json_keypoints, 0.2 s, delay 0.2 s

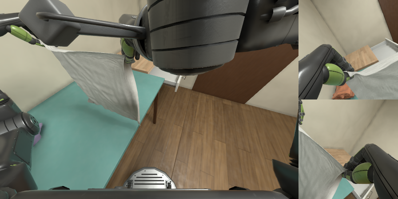R 371 62 1236, 47 29 -83, 82 21 53, 0, tips 15 41 126, 22 50 125, 4 48 126, -13 47 122, -27 49 109. L 502 365 1220, 42 -34 -84, -81 28 -52, 0, tips 13 -41 125, 20 -51 126, 3 -49 125, -13 -47 122, -28 -49 109. Base. Head 0 48. Camera 101 3 1361, 67 0 -74, 0 -100 0
{"right": {"points": [315.1, 26.6, 1335.7, 362.9, 59.8, 1230.3, 379.3, 63.9, 1240.9], "thumb": [14.8, 40.5, 125.5], "index": [22.1, 49.7, 125.5], "middle": [3.9, 48.3, 125.8], "ring": [-12.7, 46.8, 121.6], "little": [-27.2, 49.2, 109.0]}, "left": {"points": [451.4, 405.6, 1321.3, 494.1, 368.0, 1215.2, 510.2, 362.3, 1225.6], "thumb": [12.5, -40.7, 124.6], "index": [19.6, -51.1, 125.8], "middle": [3.2, -48.8, 125.4], "ring": [-12.9, -47.3, 122.0], "little": [-27.9, -49.0, 109.2]}, "base": [0.0, 0.0, 0.000], "head": [0.001, 0.837]}

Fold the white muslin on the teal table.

{"right": {"points": [314.9, 25.2, 1335.9, 362.6, 58.5, 1230.5, 379.0, 62.6, 1241.1], "thumb": [16.7, 62.3, 117.2], "index": [19.4, 37.1, 119.8], "middle": [4.6, 41.9, 122.3], "little": [-27.2, 49.1, 109.0]}, "left": {"points": [450.8, 403.7, 1321.7, 493.5, 366.1, 1215.6, 509.6, 360.4, 1226.0], "thumb": [17.2, -60.6, 116.8], "index": [19.4, -37.3, 120.7], "middle": [4.2, -44.2, 123.3], "ring": [-12.9, -48.1, 122.0], "little": [-27.9, -48.9, 109.2]}, "base": [0.0, 0.2, 0.000]}
